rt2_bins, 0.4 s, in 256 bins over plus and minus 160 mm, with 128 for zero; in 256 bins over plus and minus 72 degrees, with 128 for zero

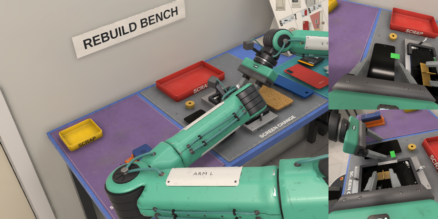R 577 11 45, 0 73 -69, 100 1 0, 35. L 579 135 22, 71 3 -70, 3 -100 -1, 89. Base. Camera -119 690 719, 70 -41 -58, -56 -82 -11

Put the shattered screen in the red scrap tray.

0 128 128 128 128 128 128 255 128 128 128 128 127 128 177 128 128 128
